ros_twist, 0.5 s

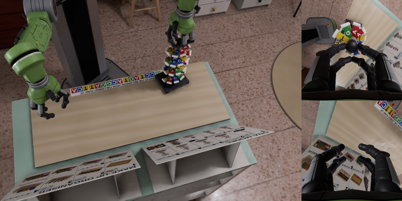R 412 -440 262, 5 0 -100, -3 100 0, 33, tips 19 -24 146, 18 24 147, -18 24 147, -18 -24 146. L 535 64 291, 0 0 -100, 100 -4 0, 23, tips 19 19 147, 18 -20 146, -18 -6 142, -18 6 142. Base. Camera 907 -552 1063, -30 40 -87, 73 69 6

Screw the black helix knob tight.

right_twist: {linear: {x: 0.000, y: 0.000, z: 0.000}, angular: {x: 0.00, y: 0.00, z: 0.00}}
right_gripper: {position: 0.033}
right_thumb: {thumb_x: 0.000, thumb_y: 0.000, thumb_z: 0.000}
right_index: {index_x: 0.000, index_y: 0.000, index_z: 0.000}
right_middle: {middle_x: 0.000, middle_y: 0.000, middle_z: 0.000}
right_ring: {ring_x: 0.000, ring_y: 0.000, ring_z: 0.000}
left_twist: {linear: {x: -0.028, y: 0.022, z: 0.000}, angular: {x: -0.01, y: 0.00, z: -2.10}}
left_gripper: {position: 0.008}
left_thumb: {thumb_x: -0.002, thumb_y: 0.008, thumb_z: 0.004}
left_index: {index_x: 0.002, index_y: -0.010, index_z: 0.006}
left_middle: {middle_x: 0.000, middle_y: -0.010, middle_z: 0.005}
left_ring: {ring_x: 0.000, ring_y: 0.010, ring_z: 0.005}
cmd_vel: {linear: {x: 0.000, y: 0.000}, angular: {z: 0.000}}
